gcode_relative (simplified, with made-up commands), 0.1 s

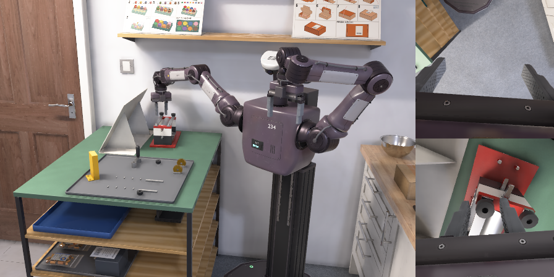R -7 -837 143, 0 0 -100, -90 44 0, 42. L 259 164 384, 0 0 -100, 0 100 0, 110. Base. Camera 1447 940 779, -68 -66 -33, -70 72 2

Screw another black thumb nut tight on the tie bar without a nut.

T1 G91 G1 X0.0 Y0.0 Z0.0 A0.0 B0.0 C0.0 S4.5
